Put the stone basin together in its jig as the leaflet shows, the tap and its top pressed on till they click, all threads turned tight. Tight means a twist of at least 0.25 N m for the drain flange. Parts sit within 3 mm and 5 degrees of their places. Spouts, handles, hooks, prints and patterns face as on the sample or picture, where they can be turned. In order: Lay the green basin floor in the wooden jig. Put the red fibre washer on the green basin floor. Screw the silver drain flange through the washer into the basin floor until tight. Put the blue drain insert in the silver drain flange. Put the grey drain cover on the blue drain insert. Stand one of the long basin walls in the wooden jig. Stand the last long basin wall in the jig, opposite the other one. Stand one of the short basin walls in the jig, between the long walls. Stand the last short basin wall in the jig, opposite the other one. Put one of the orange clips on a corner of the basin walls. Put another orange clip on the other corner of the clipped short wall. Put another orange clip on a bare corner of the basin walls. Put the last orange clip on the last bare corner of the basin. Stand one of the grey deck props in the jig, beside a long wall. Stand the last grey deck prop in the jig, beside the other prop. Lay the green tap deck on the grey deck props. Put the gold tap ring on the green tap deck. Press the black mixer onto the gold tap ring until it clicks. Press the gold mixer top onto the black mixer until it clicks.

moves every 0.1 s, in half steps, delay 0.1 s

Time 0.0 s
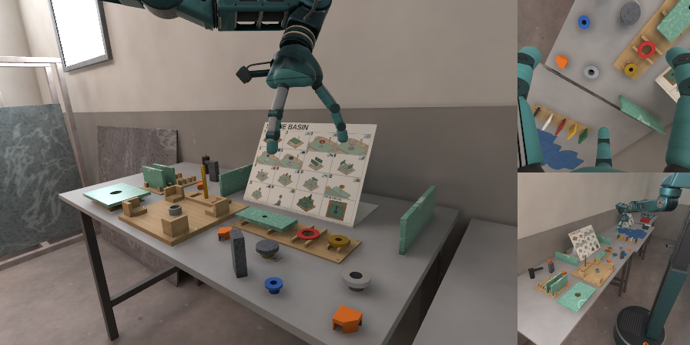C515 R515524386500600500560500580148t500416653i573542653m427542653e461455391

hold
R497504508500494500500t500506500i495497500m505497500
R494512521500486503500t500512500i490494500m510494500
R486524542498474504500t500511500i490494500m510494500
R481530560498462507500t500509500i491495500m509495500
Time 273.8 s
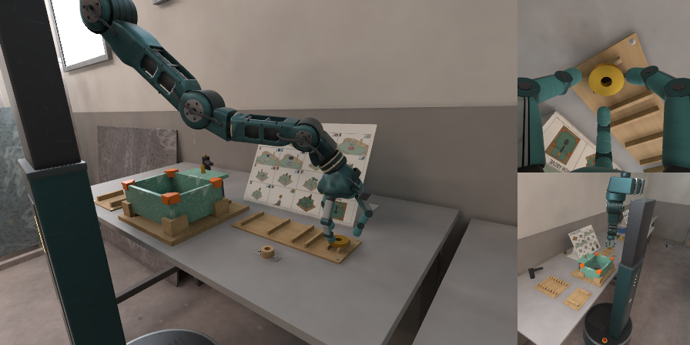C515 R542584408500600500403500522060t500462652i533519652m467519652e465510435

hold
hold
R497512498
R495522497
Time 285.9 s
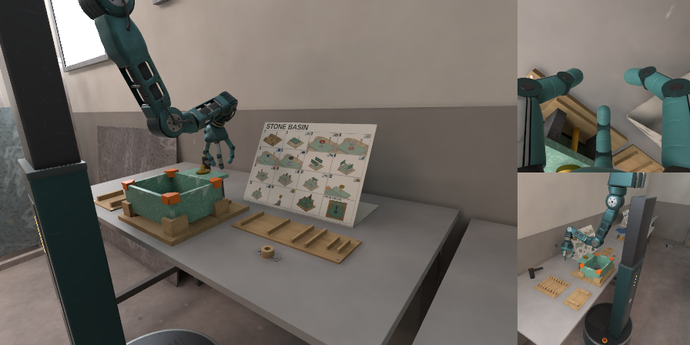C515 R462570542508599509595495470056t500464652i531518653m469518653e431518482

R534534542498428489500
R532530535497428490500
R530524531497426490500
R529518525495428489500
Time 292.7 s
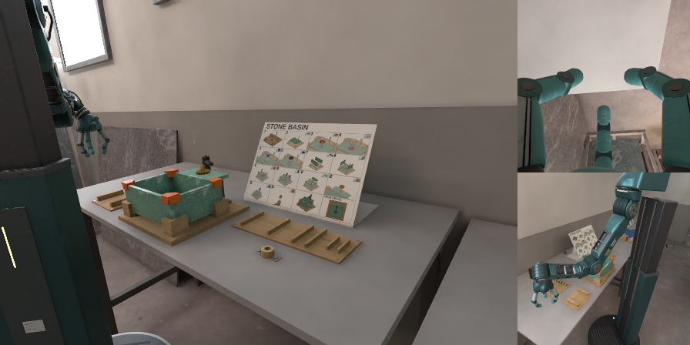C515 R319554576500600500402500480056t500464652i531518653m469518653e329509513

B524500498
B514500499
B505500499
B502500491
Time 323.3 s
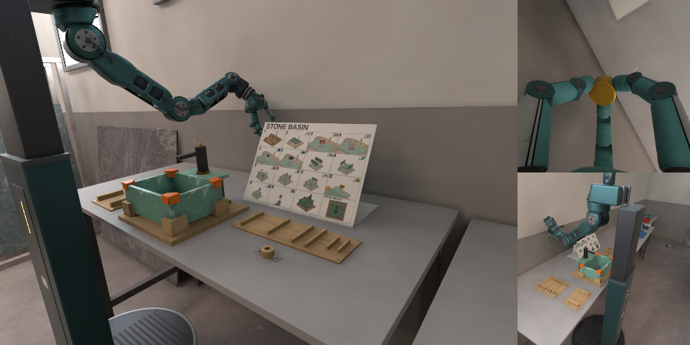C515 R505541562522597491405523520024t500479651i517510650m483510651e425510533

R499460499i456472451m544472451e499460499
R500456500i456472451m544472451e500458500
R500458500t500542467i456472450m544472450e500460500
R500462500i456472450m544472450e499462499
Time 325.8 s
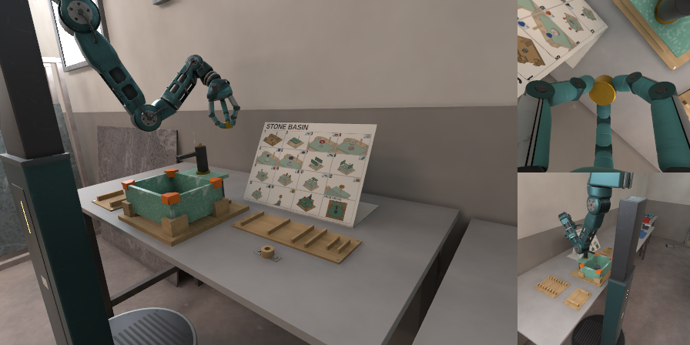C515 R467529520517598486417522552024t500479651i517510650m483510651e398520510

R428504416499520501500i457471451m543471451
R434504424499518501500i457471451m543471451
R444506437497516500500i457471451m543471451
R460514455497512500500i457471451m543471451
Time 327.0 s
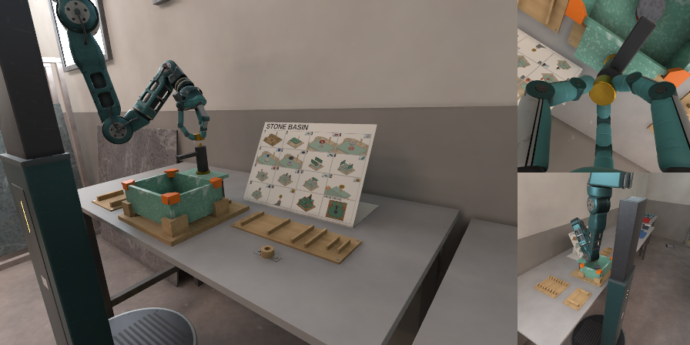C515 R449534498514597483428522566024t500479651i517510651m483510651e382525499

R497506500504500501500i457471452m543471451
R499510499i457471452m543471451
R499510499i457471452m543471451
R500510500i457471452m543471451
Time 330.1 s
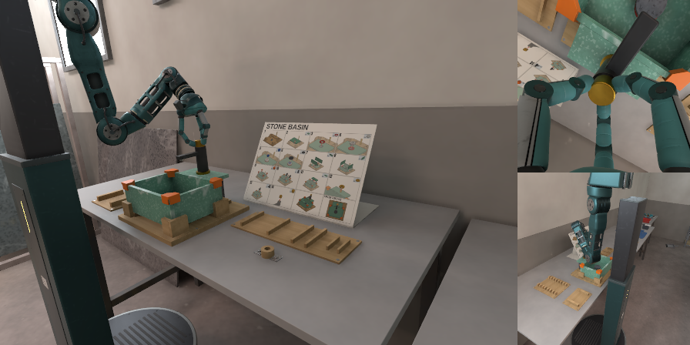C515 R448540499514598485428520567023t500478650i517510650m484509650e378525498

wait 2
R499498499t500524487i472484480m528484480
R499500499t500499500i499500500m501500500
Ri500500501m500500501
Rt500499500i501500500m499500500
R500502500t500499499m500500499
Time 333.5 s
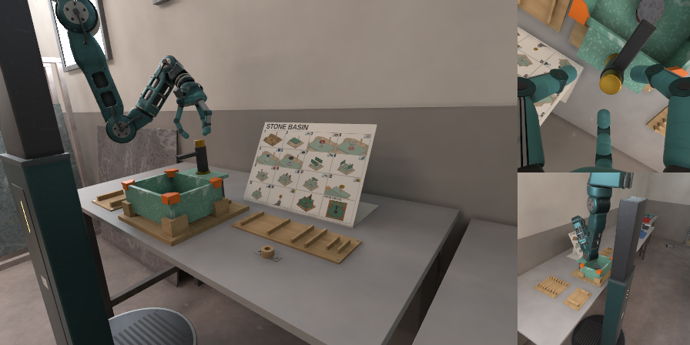C515 R452528496514598485427521565073t500455652i539522652m462522652e389523501

R553462451499494501500
R546468458499494501500
R535474470
R524480479499496499500
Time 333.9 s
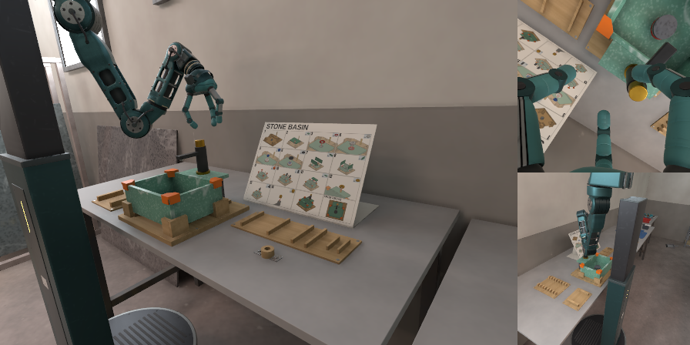C515 R462521487513598485424520562074t500455652i539523652m461522652e401520500

R511490489
hold
hold
R500500500
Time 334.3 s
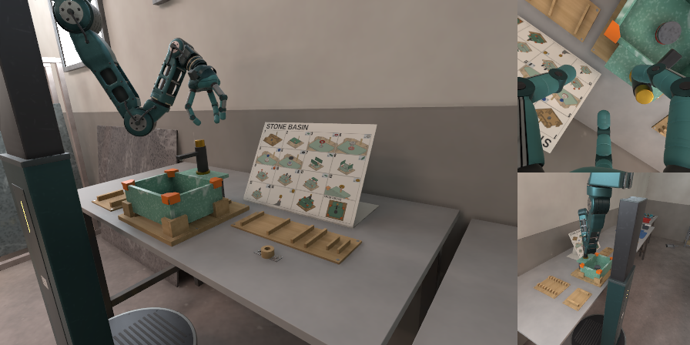C515 R463520485514598484424521561074t500455652i539523652m461522652e402520499

hold
hold
hold
hold
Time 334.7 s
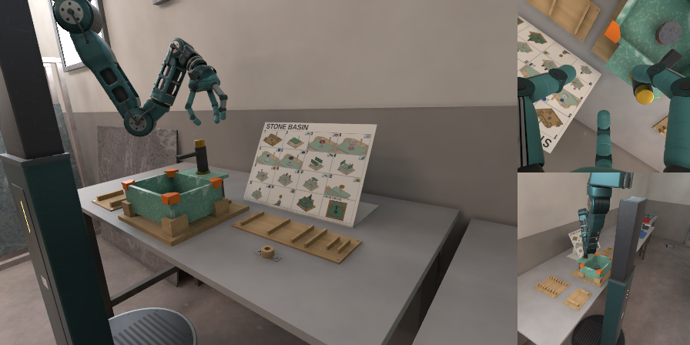C515 R463520485514598484424521561074t500455652i539523652m461522652e402520499

hold
hold
hold
hold
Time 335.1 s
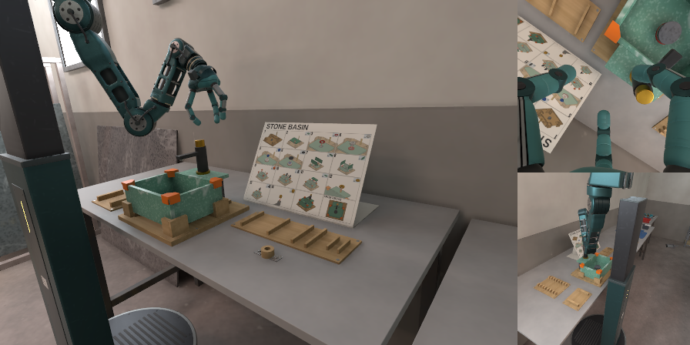C515 R463520485514598484424521561074t500455652i539523652m461522652e402520499

done
